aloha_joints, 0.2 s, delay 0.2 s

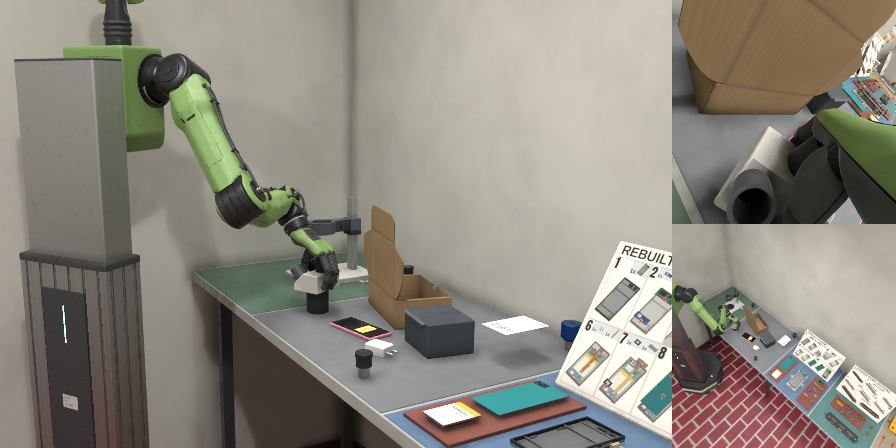R joints -25 38 116 -103 109, 249 -426 77, -6 -1 -100, -13 -99 1, 66, tips 15 -1 125, 20 80 125, 4 80 125, -12 80 122. Torso joints 806. Base. Camera -1278 -1239 561, 88 44 -19, 45 -89 0
[-0.432, 0.663, 2.021, -1.806, 1.903, 0.69, 0.015, -0.001, 0.125, 0.020, 0.080, 0.125, 0.004, 0.080, 0.125, -0.012, 0.080, 0.122, 0.806, 0.000, 0.000, 0.000]

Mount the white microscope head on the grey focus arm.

[-0.439, 0.672, 2.051, -1.830, 1.914, 0.54, 0.016, 0.033, 0.123, 0.020, 0.062, 0.122, 0.004, 0.069, 0.123, -0.012, 0.076, 0.121, 0.807, 0.000, 0.000, 0.000]
